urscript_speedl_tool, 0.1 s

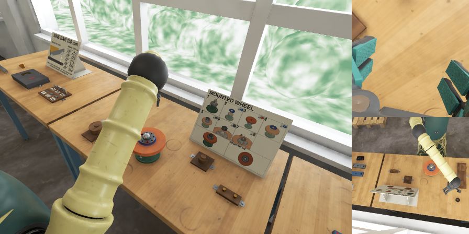R -130 647 956, 0 100 -1, 100 0 0, 100. Base. Camera 760, 3 61 79, 100 -5 0

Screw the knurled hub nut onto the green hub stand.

speedl(in_tool([0.198, -0.019, 0.091, 0.01, -0.01, -1.58]), a=5)
rq_move(26)
set_base([0.000, 0.000, 0.00])
